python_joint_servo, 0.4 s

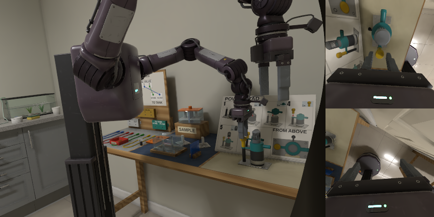R joints -41 146 44 84 -82 40 126, 536 -289 345, 0 0 -100, 0 -100 0, 110. L joints 108 17 -126 81 -62 21 122, 551 110 126, 0 1 -100, -53 -85 0, 35. Torso joints 747. Base. Camera 342 -845 412, -13 98 -15, 99 12 -10
right.servo_j([-0.708, 2.549, 0.761, 1.460, -1.425, 0.700, 2.199])
right.gripper.move(0.110)
left.servo_j([1.883, 0.290, -2.201, 1.416, -1.083, 0.371, 2.131])
left.gripper.move(0.035)
torso.move(0.747)
base.move(0.000, 0.000, 0.000)

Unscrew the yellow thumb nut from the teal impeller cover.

right.servo_j([-0.708, 2.548, 0.761, 1.461, -1.425, 0.700, 2.200])
left.servo_j([1.857, 0.290, -2.211, 1.412, -1.059, 0.349, 1.685])
